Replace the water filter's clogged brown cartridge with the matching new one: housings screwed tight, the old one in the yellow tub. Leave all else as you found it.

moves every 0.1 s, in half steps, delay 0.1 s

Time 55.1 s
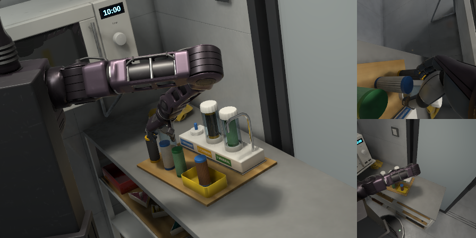C524 R453685621516589542407500536053t513506604i518572606m503572605r489572602l477574592e496603552

R496538499
R496518499
hold
hold
hold
Rt500512500i499489499m500488500r500488500l500489500
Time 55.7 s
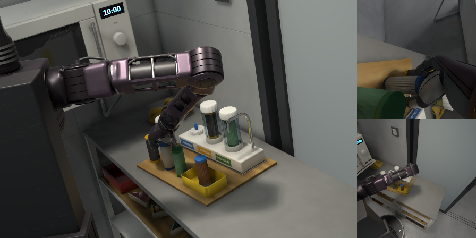C524 R453689621516589542407500536053t513506604i518572606m503572605r489572602l477574592e496605555

hold
Rt500512500i500489500m500488500r500488500l500490499
Rt500509500i500496500m500495500l500497500
Rt500498500i500501500r500496500l500495500
Rt500504499i500498500m501499500
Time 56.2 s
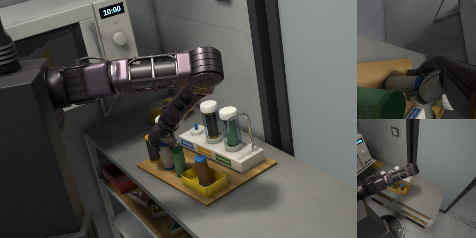C524 R453689621516589542407500536032t513517605i518562605m503560605r489557603l477561592e496605555

Rt501510498i500494499m501498499
Rt501515497i500492499m500497499
R497494501t501514497
R497482501t501515497i499490498m500494499r500497500l500498500
R508462513500508500500
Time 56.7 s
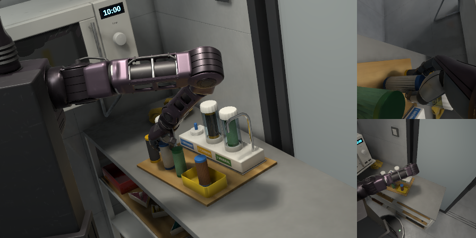C524 R453687621516589542407500536029t513519604i518562606m503560605r489556603l477557592e496604554

R524442529500520500500l500498500
R545430555500534500500
R565428578500550500500
R576432595500560500500
R579434604501564498500
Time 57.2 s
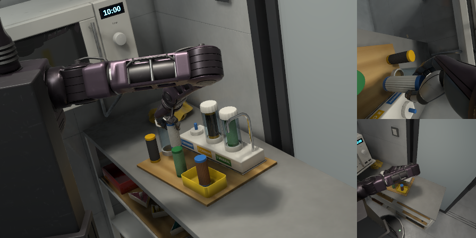C524 R466673634528589535422500562029t513519605i517561606m503560606r489553602l477555592e496602552

R573442604501560498500
R559460595503552499500
R539484572503540499500
R518504542503524499500
R504510518
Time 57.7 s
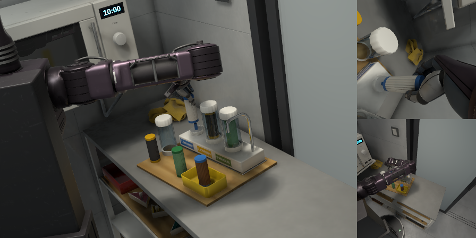C524 R479665654540589522451500587029t513518605i517561606m503560606r489553602l477555592e495604564

R501508504
hold
hold
hold
R498502499497500501500
R499506497t500514497i500490498m500494498
